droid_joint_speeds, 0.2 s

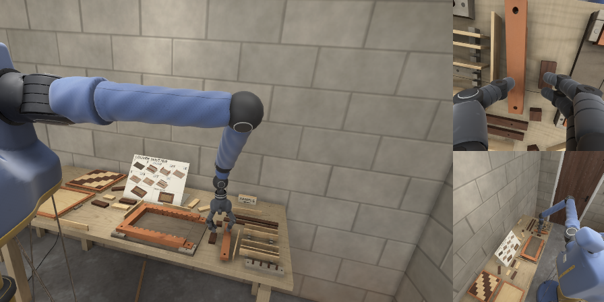R joints 69 104 -112 106 -50 -12 14, 272 -825 81, -4 -9 -99, 26 96 -10, 49, tips 0 -37 177, 15 36 178, -15 35 178. Torso joints 921. Base. Camera -637 -641 790, 94 -18 -29, -16 -98 9

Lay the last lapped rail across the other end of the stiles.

[0.05, 0.02, -0.14, -0.19, 0.12, 0.04, -0.20, 0.67, 0.000, 0.000, 0.000, 0.000, 0.000, 0.000, 0.000, 0.000, 0.000, -0.004, 0.000, 0.000, 0.00]
